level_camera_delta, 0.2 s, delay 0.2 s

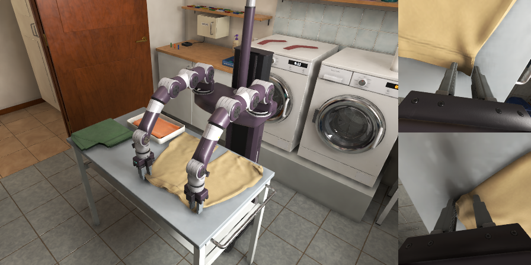R -252 905 1027, 0 100 0, 66 0 76, 34. L 3 903 811, 1 100 1, 75 0 -66, 30. Base. Camera 1727, 1 54 84, 100 -2 0

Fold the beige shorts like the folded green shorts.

R490444497500490500506 L512439503500507500506 B500500500
